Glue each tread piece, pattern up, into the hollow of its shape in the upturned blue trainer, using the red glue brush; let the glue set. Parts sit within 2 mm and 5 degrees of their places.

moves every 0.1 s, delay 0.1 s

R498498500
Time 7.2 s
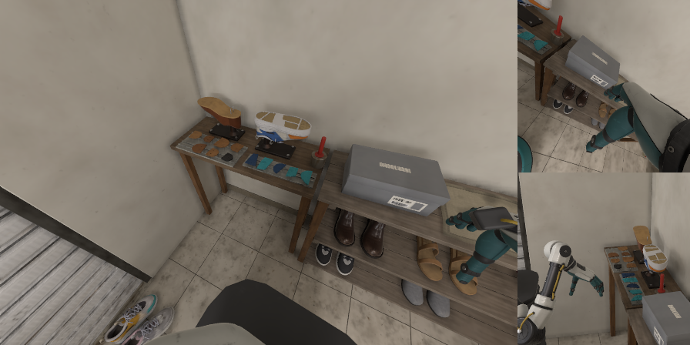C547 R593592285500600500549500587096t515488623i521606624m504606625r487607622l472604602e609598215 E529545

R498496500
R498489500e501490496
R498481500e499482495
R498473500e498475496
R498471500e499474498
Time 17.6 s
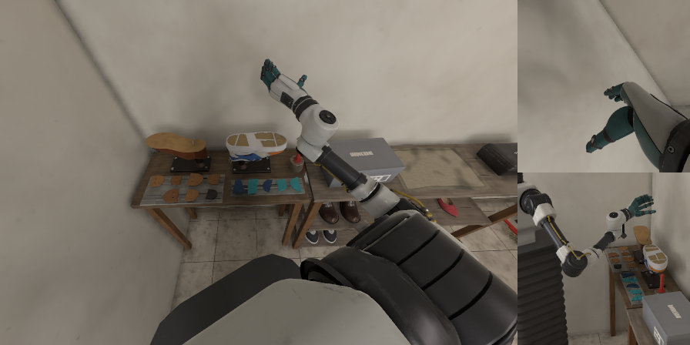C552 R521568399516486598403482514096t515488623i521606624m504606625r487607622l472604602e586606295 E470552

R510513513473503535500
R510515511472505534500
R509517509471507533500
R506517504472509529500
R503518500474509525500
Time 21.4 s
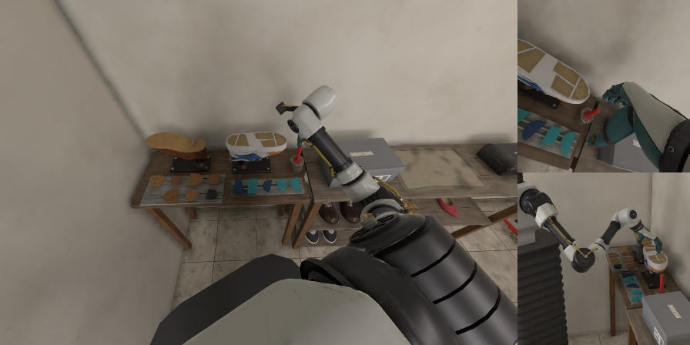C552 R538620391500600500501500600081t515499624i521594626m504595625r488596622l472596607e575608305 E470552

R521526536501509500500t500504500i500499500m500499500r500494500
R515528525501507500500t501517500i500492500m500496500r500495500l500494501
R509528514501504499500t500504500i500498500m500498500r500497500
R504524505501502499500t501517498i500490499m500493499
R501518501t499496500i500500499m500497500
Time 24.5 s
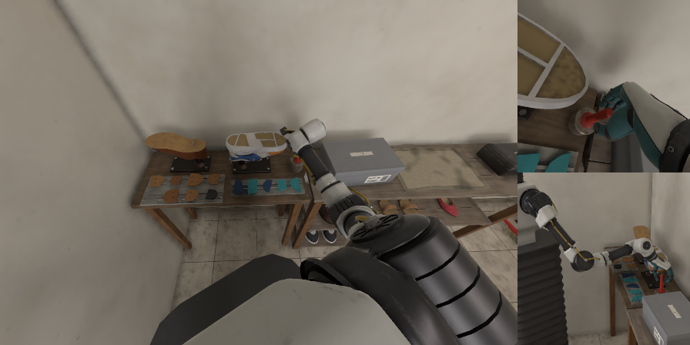C552 R548656407500600500514500599033t515523624i521571625m504571626r488571622l472574609e561616304 E470552

Ri500496500m500494500r500494500l500495500
Rt500504500i500496500m500495500r500494500l500495500
Rt500504500i500496500m500496500r500494500l500495500
Rt500504500i500495500m500495500r500494500l500495500
Rt500504500i500495500m500495500r500494500l500495500
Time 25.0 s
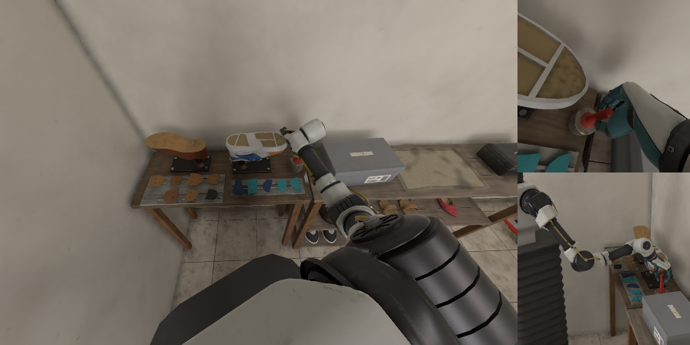C552 R548656407500600500514500599019t515529624i521565625m504562625r488562622l472565609e561616304 E470552

Rt500504500i500495500m500495500r500494500l500495500
Rt500499500i500495500m500495500r500494500l501495500
Rt500507498i500497499m500499499r500498500l501496500
Rt502518494i499493497m500497498
Rt503529489i499489495m500495497l500499500
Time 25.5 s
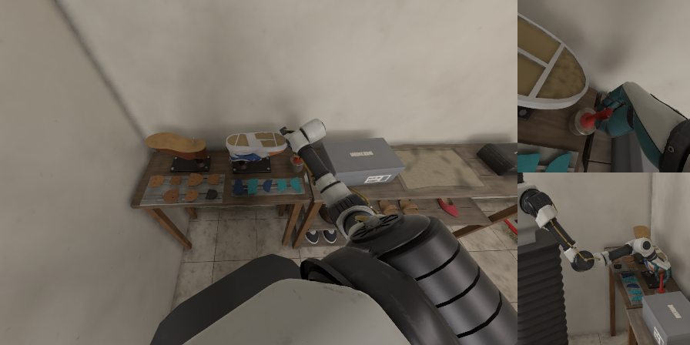C552 R548656407500600500514500599013t515530625i521559626m504557626r488554622l473558609e561616304 E470552

Rt503528489i499486495m500493497
Ri499484494m501491496r500499500l500499500
Ri499483494
Rt502524490
hold
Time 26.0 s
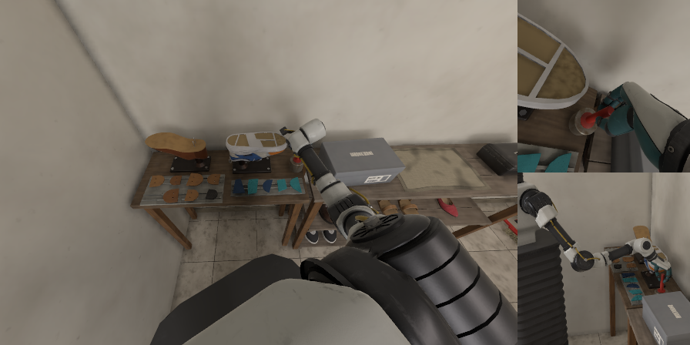C552 R548656407500600500514500599010t516535624i521561626m504559625r488554622l473556609e561616304 E470552

R500497499
R500491499
R499482499
R499471499
R499461499
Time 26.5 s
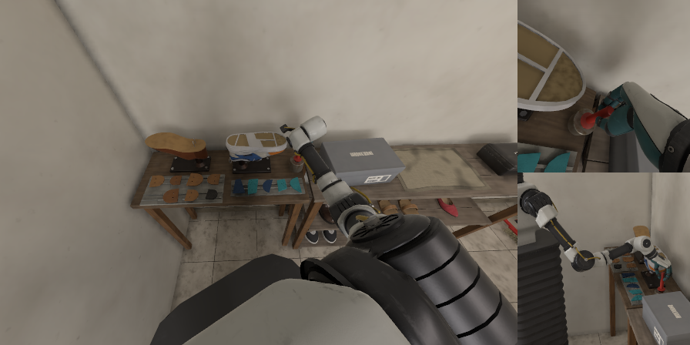C552 R548652407500600500514500599010t516535624i521561626m504559626r488554622l473556609e562616304 E470552

R500452499
R500445499
R500441499
R498439499
R495441499
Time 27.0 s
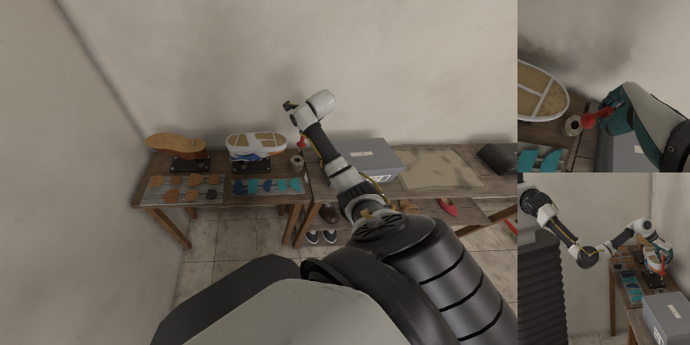C552 R548627407500600500515500599010t516535624i521561626m504559626r488554622l473556609e566609309 E470552

R489447500499499500500
R474462502500497500500
R457478503500495500500
R443492505500494500500
R438496506500494500500
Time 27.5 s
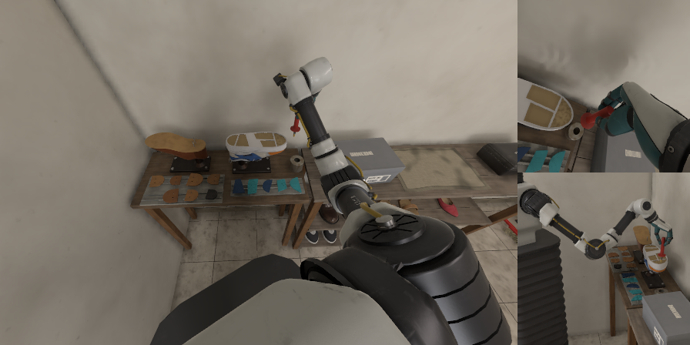C552 R535608408500600500510500600010t516535624i521561626m504559625r488554622l473556609e555604319 E470552

R436499505500494500500
R435499505500494500500t501524490i500482493
R435499505500494500500
R436499505500494500500
R435499505501493500500
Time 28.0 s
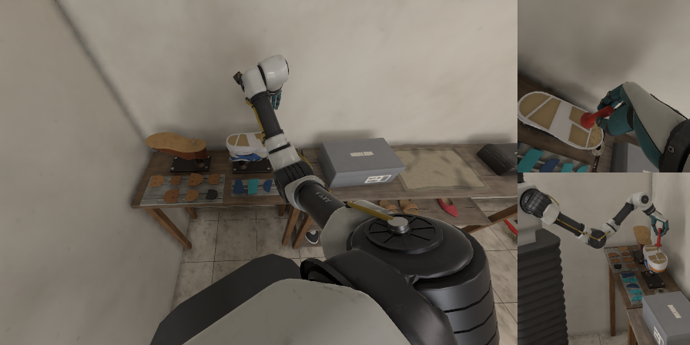C552 R504608412500600499499501600010t515535624i523561626m504559626r488554622l473556609e524602322 E470552

R436499504501493500500
R443499504501494500500
R453499503501496500500
R469503501500497500500
R485507500m500490495
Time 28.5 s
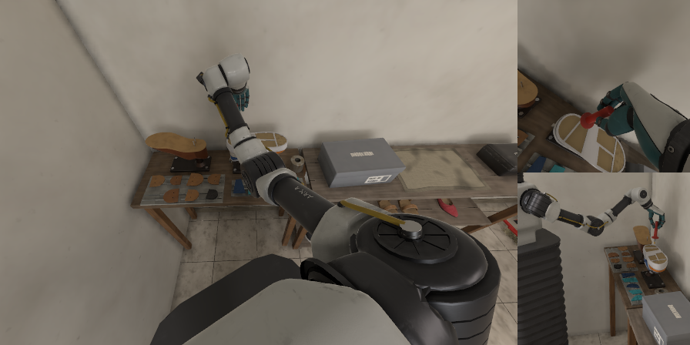C552 R476609414500600500489500599009t515535624i523560625m504559626r488554622l473556609e503593321 E470552

R496506499
R499501499
hold
hold
Rt504524490
R499501499
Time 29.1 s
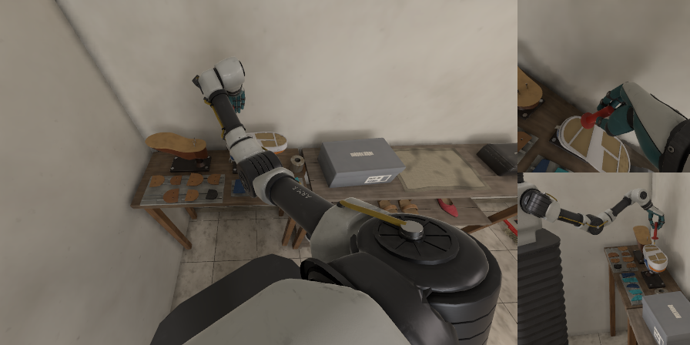C552 R473611415500600499489501599009t514535624i523560625m503558625r488554622l473556609e501592321 E470552

R500506501
R500508502
R500506501
R495502497
R488500493501500500500
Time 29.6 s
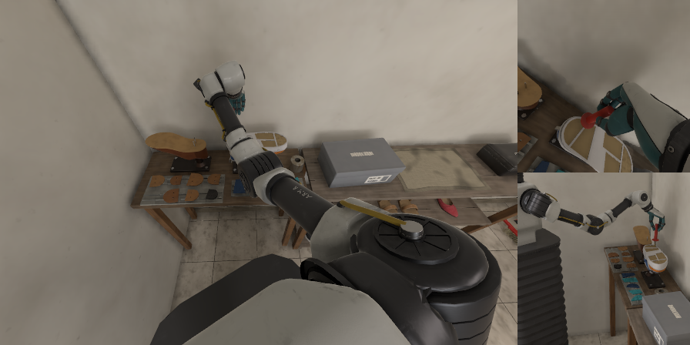C552 R473614416500600499488501599009t515535624i523560625m503558625r488554622l473556609e501592321 E470552

R484498487
R486498482
R493498479
R501498478
R507498482
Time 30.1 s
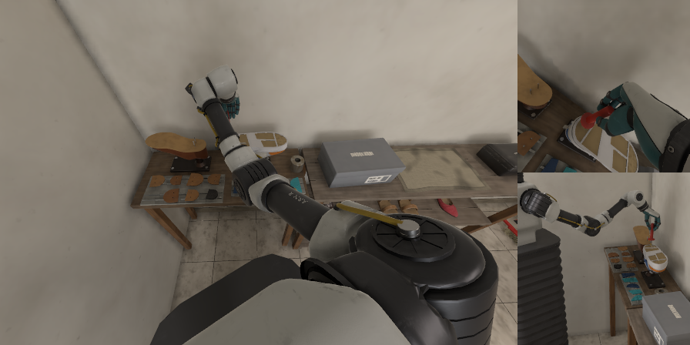C552 R468615410500600500488500599009t515535624i523560625m503558625r488554622l473556609e498596316 E470552

R510498490
R510498501
R507498512t504523491i497482493
R504498519
R503498521
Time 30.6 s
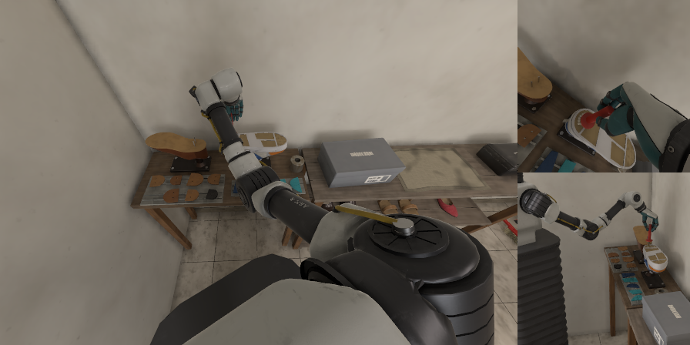C552 R472615408500600500488500599009t515535624i523560625m503558625r488554622l473556609e500599315 E470552

R503495516
R502490508
R510487501
R529490499
R534496499
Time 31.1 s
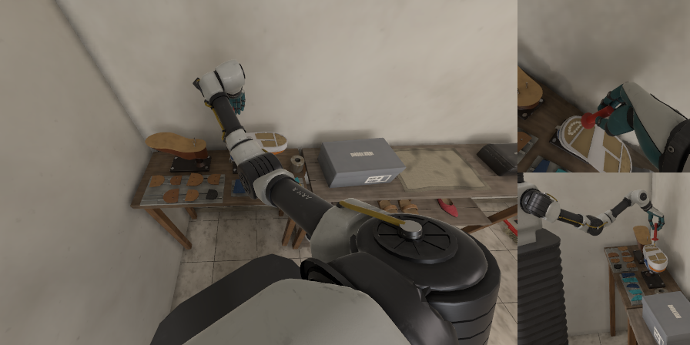C552 R474612415500600500488500599009t516535624i521561626m503558625r488554622l473556609e502593320 E470552

R522504500
R505507499
R498506498
R494502500
R491500503
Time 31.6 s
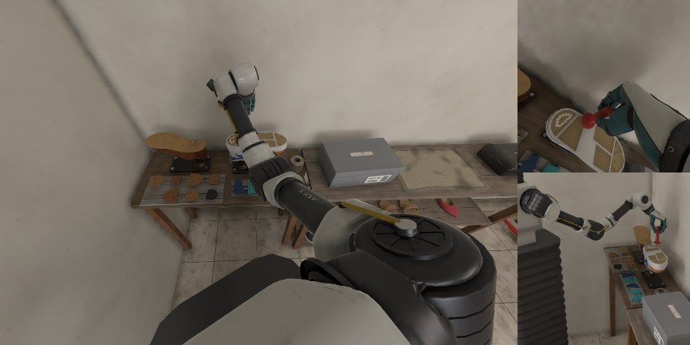C552 R483614415500600500488500599009t516535624i521561626m503558625r488554622l473556609e507597321 E470552

R490498499
R492498487
R494498478
R496498474
R497498475t502523491i498481492m502491496
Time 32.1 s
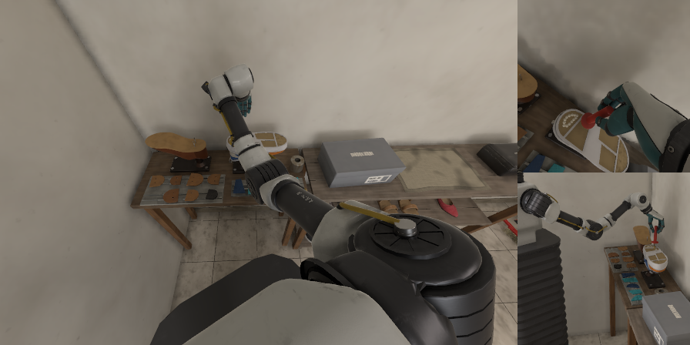C552 R479615412500600500488500599009t516535624i521561626m503558625r488554622l473556609e505599318 E470552

R497499476
R503498482
R513498489
R518498498t500524490i501482493m501492496
R517499504
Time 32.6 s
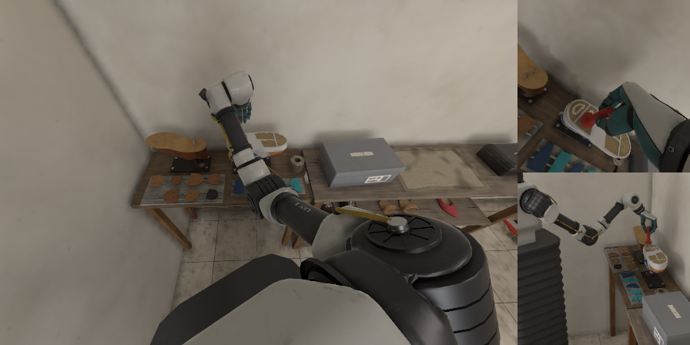C552 R481615403500600501489500599010t517534624i519561625m504557625r488554622l473556609e506606313 E470552

R510498510
R501498516
R495497520
R493498521
R495495517
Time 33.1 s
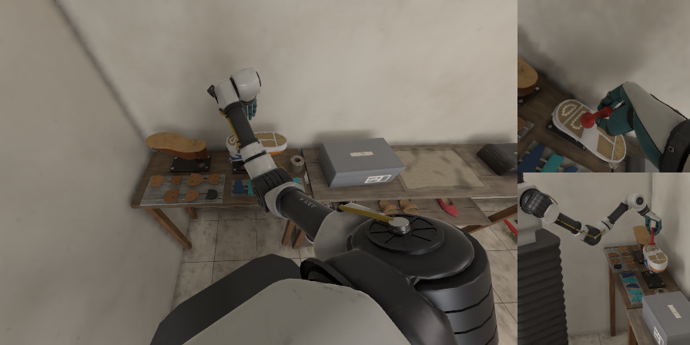C552 R484615409500600500488500599010t516535624i522560625m504558625r488554622l473556609e509602317 E470552

R498489508
R511487501
R530490498
R546494498
R552496498
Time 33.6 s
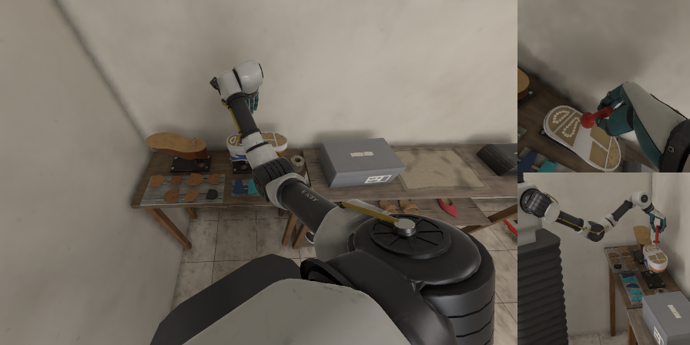C552 R489612414500600500488500599010t516535624i522560625m504558625r488554622l473556609e512599321 E470552

R541498498
R521498498
hold
Ri498482492
hold
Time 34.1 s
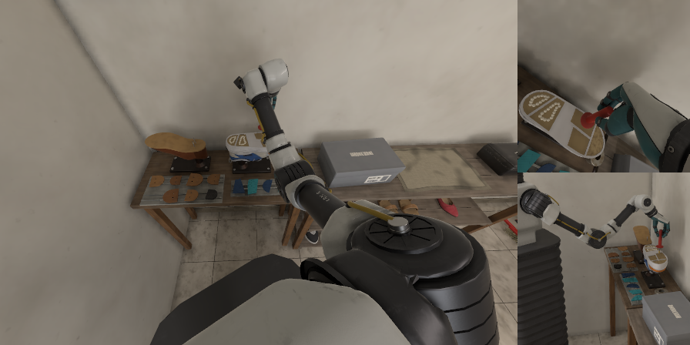C552 R504611414500600500488500599010t516535624i522560625m504558625r488554622l473556609e523602322 E470552

hold
R501503499
R501507499
R500508498
R501505498
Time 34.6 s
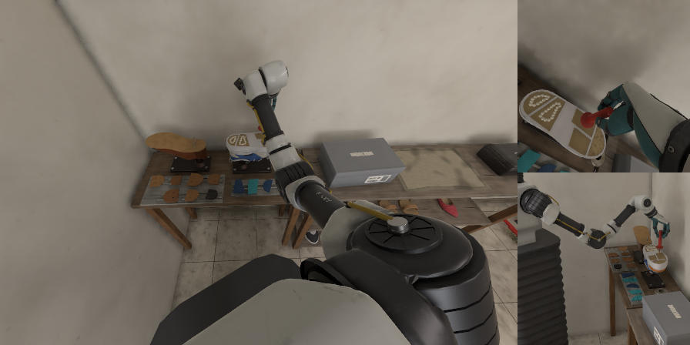C552 R504613414500600500488500599010t515534624i522560625m504558625r488554622l473556609e524603322 E470552

R507501498
R516498498
R522497497
R521498498
R514498505
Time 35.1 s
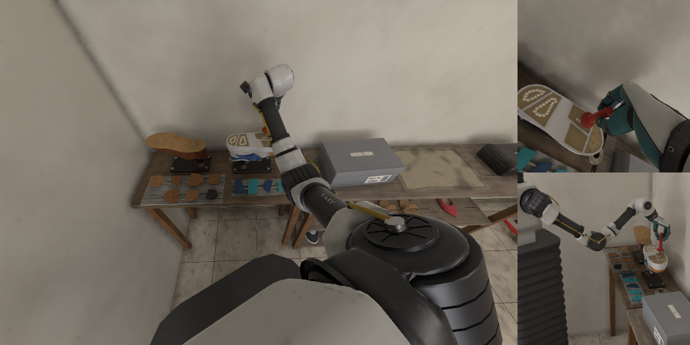C552 R510615413500600500489500599010t515534624i522560625m504558625r488554622l473556609e530605321 E470552

R505498512
R495498515
R489498513
R483498507
R480498501
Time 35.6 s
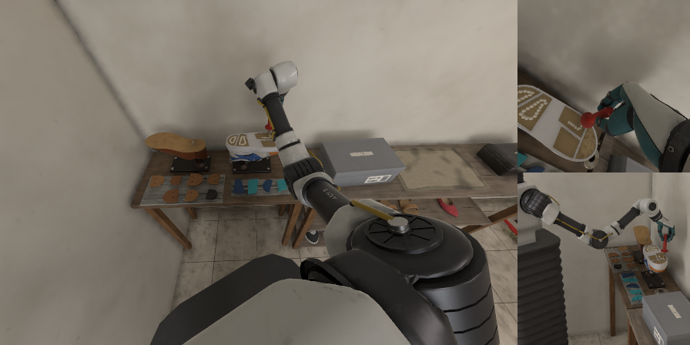C552 R511615419500600500488500599010t515534624i522560625m504558625r488554622l473556609e529600324 E470552

R478497498
R478497497
R478498496
R480498494
R489498488
